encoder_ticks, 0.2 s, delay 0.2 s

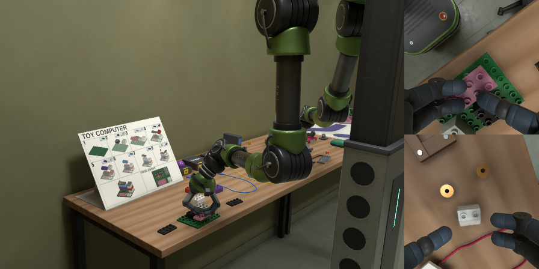R joints 48 21 60 19 -49 147, 464 -619 43, -7 3 -100, -91 40 7, 42, tips 0 -30 130, 12 29 131, -12 29 131. L joints -23 -13 97 -40 -74 -100, 394 164 31, 0 1 -100, 65 76 1, 11, tips 0 14 129, 12 -14 130, -12 -14 130. Torso joints 738. Base. Camera -494 1161 672, 64 -72 -26, -74 -67 2
2599,2289,2727,2263,1489,3720,42,0,-30,130,12,29,131,-12,29,131,1789,1899,3155,1592,1206,908,11,0,14,129,12,-14,130,-12,-14,130,738,0,0,2048

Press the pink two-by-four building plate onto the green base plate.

2599,2288,2728,2264,1489,3720,42,0,-30,130,12,29,131,-12,29,131,1787,1900,3139,1592,1217,916,0,0,8,126,12,-9,128,-12,-9,128,738,0,0,2048
